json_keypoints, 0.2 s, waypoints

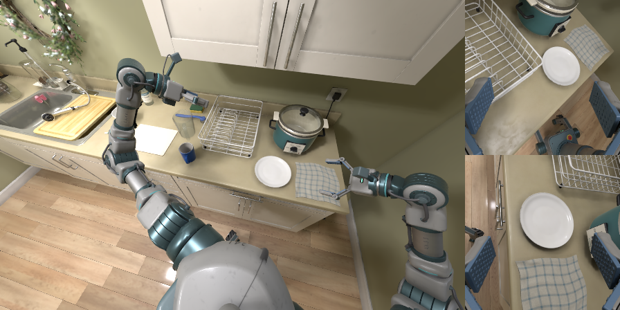R 448 -46 1204, 2 79 -62, 87 30 40, 96. L 376 438 1333, 69 -44 -58, -33 -90 30, 96. Base. Head 38 54. Camera 58 48 1681, 46 36 -82, 62 -79 0
{"right": {"points": [445.7, -139.7, 1278.0, 397.8, -62.8, 1180.3, 498.1, -28.2, 1227.1]}, "left": {"points": [293.4, 490.5, 1402.6, 357.1, 385.5, 1350.8, 394.9, 489.6, 1316.2]}, "base": [0.0, 0.0, 0.000], "head": [0.663, 0.950]}

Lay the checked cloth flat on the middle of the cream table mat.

{"right": {"points": [446.2, -139.8, 1278.0, 398.3, -62.7, 1180.4, 498.6, -28.3, 1227.3]}, "left": {"points": [293.8, 490.2, 1402.1, 357.6, 385.4, 1350.1, 395.3, 489.6, 1315.7]}}
